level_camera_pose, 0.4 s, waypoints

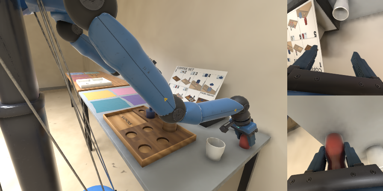R 504 391 568, 47 87 15, -31 0 95, 47. L 143 161 1213, 74 67 -3, 3 0 100, 89. Base. Camera 1233, 1 30 96, 100 -2 0
R626598392547587515469500595047 L536540553574567497503500600089 B500500500

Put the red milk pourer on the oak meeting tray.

R626595392547587516469500595041 L536540553574567497504500600089
